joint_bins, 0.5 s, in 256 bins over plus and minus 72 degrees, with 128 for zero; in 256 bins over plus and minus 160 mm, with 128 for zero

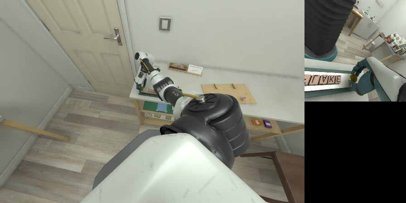R joints 42 23 50 52 -107 -108, 485 -351 58, 0 0 -100, -16 99 0, 20, tips 15 27 124, 24 62 126, 6 63 125, -10 43 56, -22 42 51. Torso joints 420. Base. Head -43 58. Camera 45 -51 708, 38 -35 -85, -68 -73 0

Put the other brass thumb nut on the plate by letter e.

127 128 128 129 130 127 14 128 128 128 128 128 128 128 128 128 128 128 128 128 128 128 128 128 128 128 128 128
